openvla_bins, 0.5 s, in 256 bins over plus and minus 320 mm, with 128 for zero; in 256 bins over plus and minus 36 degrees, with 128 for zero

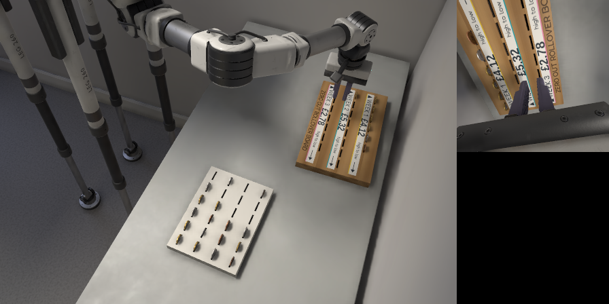R 313 -161 1199, 1 59 81, -93 -29 22, 16. Base. Camera 978, 0 -59 -81

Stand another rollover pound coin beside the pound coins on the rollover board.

90 155 106 128 129 130 36 128 128 128
